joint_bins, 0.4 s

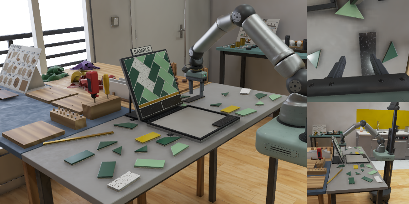R joints 5 42 -6 87 5 52 -100, 618 -92 49, -1 0 -100, 100 -4 -1, 59. Torso joints 522. Base. Camera -416 1363 581, 65 -70 -31, -74 -67 -3

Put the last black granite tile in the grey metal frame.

133 143 128 104 128 136 127 137 128 128 128 128
